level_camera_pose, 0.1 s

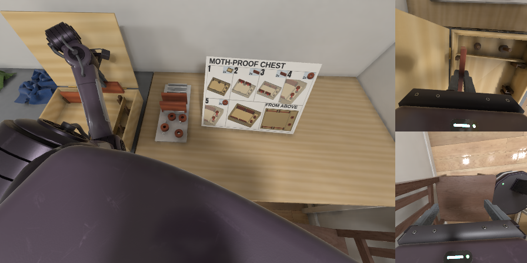R 530 655 -367, 0 100 0, -100 0 4, 110. L -388 495 504, 1 99 15, -4 15 -99, 11. Base. Head 27 61. Camera 1468, 0 87 48, 100 0 0
R633664158500600500400500504110 L403624376501599515496515401011 B500500500 E500500

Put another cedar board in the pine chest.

R632664158500600500400500504110 L393625378501599512496512401000
